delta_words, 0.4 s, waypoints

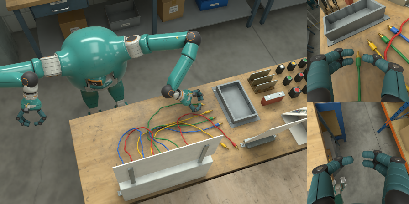R -571 1291 612, -13 82 -56, -98 -18 -4, 18, tips 0 -18 129, 12 17 131, -12 17 130. L 272 1452 828, 82 57 5, -12 25 -96, 18, tips 0 18 129, 12 -17 131, -12 -17 131. Base. Camera 2390, 0 87 50, 100 0 0

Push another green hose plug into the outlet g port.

R right 0 open 1t500500500i500500500m500500500 L left 2 down 16 away 2 cw 7 open 4t500502500i500498500m500498500
